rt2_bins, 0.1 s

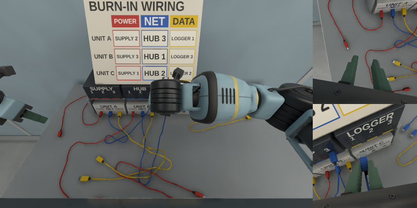R 502 -47 175, 62 -13 -78, -21 -98 -1, 14. L 414 383 203, 30 -10 -95, -34 -94 0, 28. Base. Head 0 48. Camera 164 0 546, 67 0 -74, 0 -100 0

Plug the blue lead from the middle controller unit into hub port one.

0 128 143 129 128 128 133 254 128 128 128 128 128 128 190 128 128 128 128 128
